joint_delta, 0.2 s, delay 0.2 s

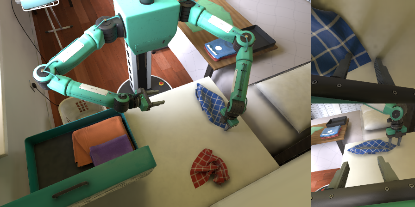R joints 81 65 -92 115 -28 38 -80, 507 -131 996, 1 95 -31, 100 -1 0, 61. L joints 88 27 -113 67 98 -67 -51, 714 212 773, -1 -1 -100, 100 0 -1, 50. Torso joints 585. Base. Camera 1033 -422 1847, -49 25 -84, 42 91 3

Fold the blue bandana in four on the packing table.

R500498500498500501501500 L498499499499496505502494 B500500500
